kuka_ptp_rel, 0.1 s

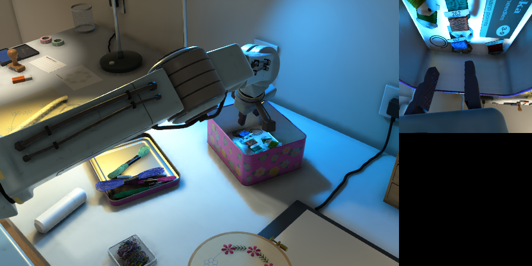R joints 15 79 48 51 -54 61 -85, 781 77 73, 16 29 -94, -99 10 -14, 41. Torso joints 532. Camera 68 -512 684, 56 59 -58, 72 -70 -2

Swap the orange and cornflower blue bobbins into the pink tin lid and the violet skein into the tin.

PTP_REL {A1 -0.16, A2 0.14, A3 -0.05, A4 -0.19, A5 0.03, A6 -0.04, A7 0.01}
